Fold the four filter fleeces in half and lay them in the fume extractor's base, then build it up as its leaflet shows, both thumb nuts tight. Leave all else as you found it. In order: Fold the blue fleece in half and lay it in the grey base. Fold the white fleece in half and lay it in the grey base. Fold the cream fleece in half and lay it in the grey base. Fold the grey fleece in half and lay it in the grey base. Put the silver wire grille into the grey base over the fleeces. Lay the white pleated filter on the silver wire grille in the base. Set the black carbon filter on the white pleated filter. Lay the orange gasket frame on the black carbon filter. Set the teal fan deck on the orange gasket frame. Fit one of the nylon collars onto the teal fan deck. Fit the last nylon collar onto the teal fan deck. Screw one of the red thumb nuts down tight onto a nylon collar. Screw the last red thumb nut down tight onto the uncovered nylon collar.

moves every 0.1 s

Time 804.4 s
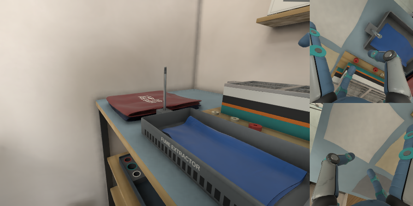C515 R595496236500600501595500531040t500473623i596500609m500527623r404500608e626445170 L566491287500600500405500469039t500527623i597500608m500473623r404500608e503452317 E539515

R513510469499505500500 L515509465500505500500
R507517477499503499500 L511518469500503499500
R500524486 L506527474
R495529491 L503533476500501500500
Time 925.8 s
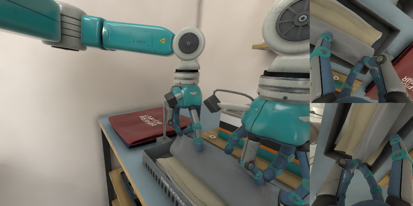C515 R541545298500600500597500524000t500490621i575500622m500503618r467500623e590490244 L518544338500600500403500476000t500509621i575500622m500497619r464500623e447481345 E539515

R495503497 L496502497
R496503497 L496502497
R496502497 L496503498
R496502497 L496503497
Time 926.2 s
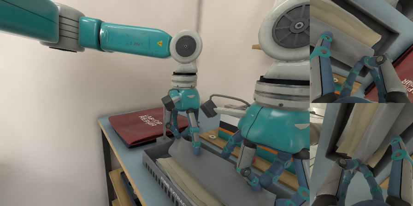C515 R540547297500600500597500524000t500490621i575500622m500503618r467500623e589492244 L517546337501600500403501476000t500509621i575500622m500497619r464500623e445482345 E539515

R496503497 L496503497
R496503497 L496502497
R496502498 L496502497
R496502498 L496502497
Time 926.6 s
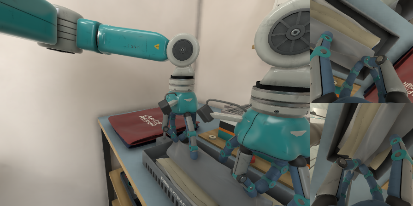C515 R538549296500600500597500524000t500490621i575500622m500503618r467500623e589493244 L515548336500600500403500476000t500509621i575500622m500497619r464500623e444482345 E539515

R496503497 L496503497
R496503497 L496503497
R496502497 L496502498
R496502497 L496502498
